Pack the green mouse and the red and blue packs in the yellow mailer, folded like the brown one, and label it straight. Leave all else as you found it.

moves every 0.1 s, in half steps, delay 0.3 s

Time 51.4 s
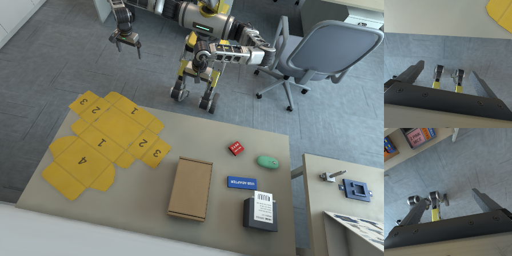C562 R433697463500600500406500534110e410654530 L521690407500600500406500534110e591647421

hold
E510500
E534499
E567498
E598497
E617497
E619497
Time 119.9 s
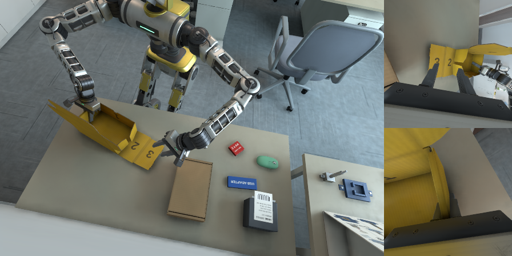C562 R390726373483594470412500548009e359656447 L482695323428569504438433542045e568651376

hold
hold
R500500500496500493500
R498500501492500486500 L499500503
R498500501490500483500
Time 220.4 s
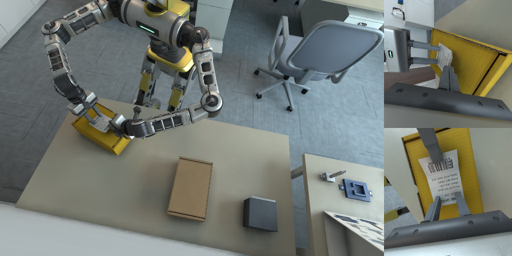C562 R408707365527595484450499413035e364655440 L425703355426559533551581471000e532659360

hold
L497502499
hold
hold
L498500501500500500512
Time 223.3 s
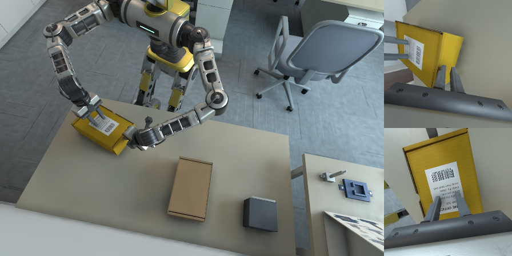C562 R413707361525595484450498414035e368655435 L444713343445579528568562461012e537655360

R542512481
R542512481
R542512481
R539508483 L497498499
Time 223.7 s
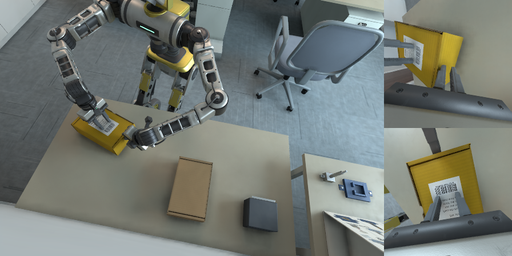C562 R420707357525596484450499414035e373655430 L444713344445579528569562461012e537655360

R523492492e514490488 L510480492
R503472501 L524458485
R488454507 L535446481
R489454509 L533452482
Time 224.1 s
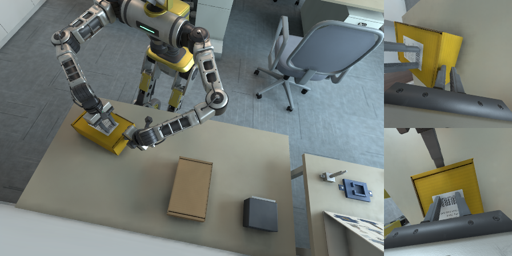C562 R426707354525596484450499414035e379655426 L444714343445579528569561461011e537655360

R493470504 L521472488
L507490496
hold
hold
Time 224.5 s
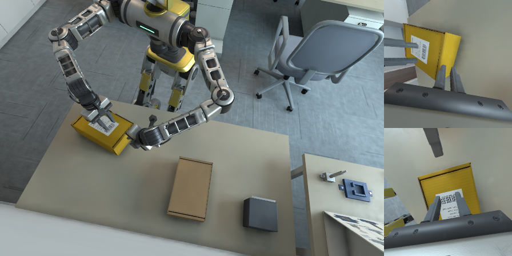C562 R426699354526595484450500413035e377651426 L450704340445579528568562461012e542651361

R470486519500500500535 L509460495500500500540e507478501
R438470537 L517420490500500500540e515462503
R423462543 L519402489499500498540e514464504
R428464543 L521406488500500500518e509466504
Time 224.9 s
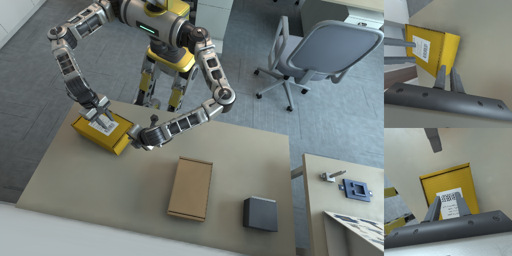C562 R425698355527595485450500413035e377651426 L451702339445579528568562461012e542650361

R428464543 L525408484500500500500e509468504
R428464543 L524414486e504470503
R428464543 L514448492e501478502
R428466543 L505484497e500496500
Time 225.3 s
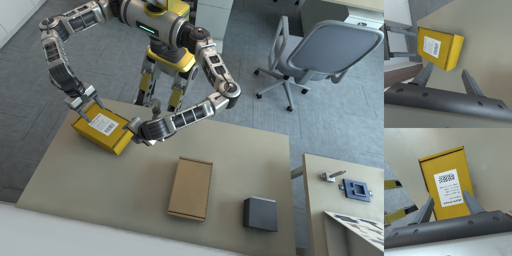C562 R410691363527595484450499413070e366648437 L455683337445579528568562461070e545642362

R427464541 Le500502500
R427464541
R428466543
R431468541
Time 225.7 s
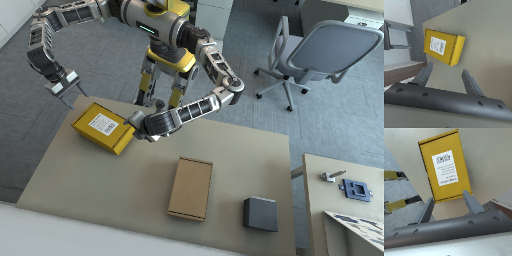C562 R396684371527595484450499413070e357645448 L459671335445579528569561461070e546638362

R458480523
R486494508
L500502500
hold
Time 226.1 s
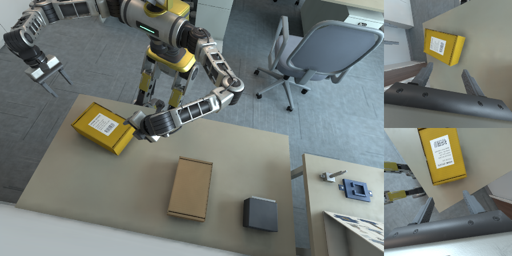C562 R379675382527595484450500413070e352642459 L459671335445579528569561461070e546638362

hold
hold
hold
hold
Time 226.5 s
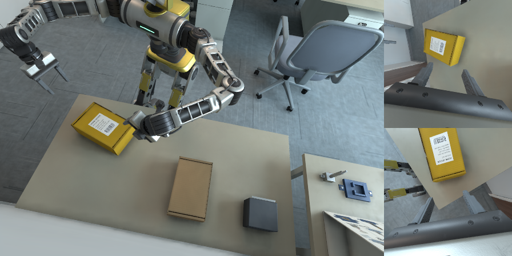C562 R377674383527595485451500413070e352642460 L459671335445579528569561461070e546638362

hold
hold
hold
hold
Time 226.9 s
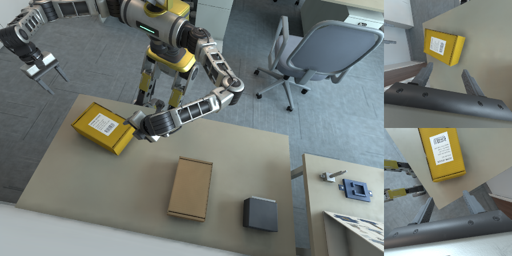C562 R377674383527595485450500413070e352642460 L459671335445579528569561461070e546638362

hold
hold
hold
hold
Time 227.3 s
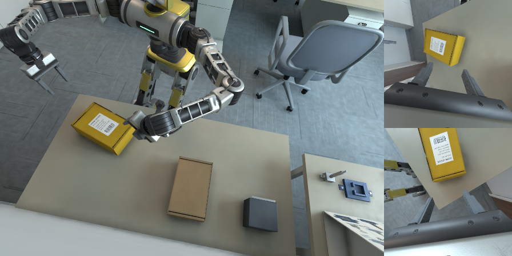C562 R377674383527595485450500413070e352642460 L459671335445579528569561461070e546638362

done
